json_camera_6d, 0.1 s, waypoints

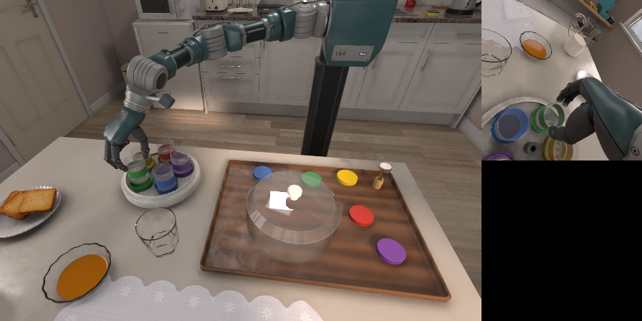R -282 1 657, 0 77 64, -69 46 -55, 45, tips 15 15 125, 24 75 125, 7 75 126, -10 42 56, -22 41 51. Base. Camera 529, -2 -77 -63
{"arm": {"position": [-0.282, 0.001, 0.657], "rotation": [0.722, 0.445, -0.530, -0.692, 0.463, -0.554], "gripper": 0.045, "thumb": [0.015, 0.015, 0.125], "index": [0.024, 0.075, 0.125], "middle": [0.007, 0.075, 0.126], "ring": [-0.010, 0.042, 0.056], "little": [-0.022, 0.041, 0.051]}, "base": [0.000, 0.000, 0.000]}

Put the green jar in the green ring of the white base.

{"arm": {"position": [-0.283, 0.004, 0.659], "rotation": [0.722, 0.459, -0.518, -0.692, 0.465, -0.552], "gripper": 0.030, "thumb": [0.016, 0.026, 0.123], "index": [0.024, 0.069, 0.125], "middle": [0.006, 0.068, 0.124], "ring": [-0.011, 0.042, 0.056], "little": [-0.021, 0.041, 0.052]}, "base": [0.000, -0.001, 0.000]}
